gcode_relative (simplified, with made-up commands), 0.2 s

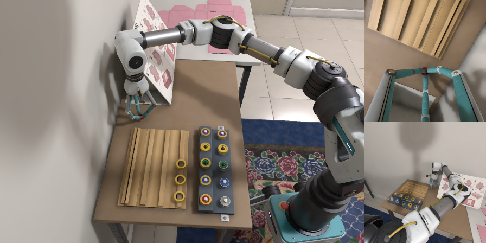R 700 -337 31, 1 0 -100, 96 -28 0, 12, tips 0 -13 197, 11 6 198, -10 7 198. Camera 651 394 907, -10 -61 -79, -99 14 2

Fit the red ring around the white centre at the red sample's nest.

G91 G1 X-22.4 Y34.8 Z18.2 A0.0 B0.0 C0.0 S0.0
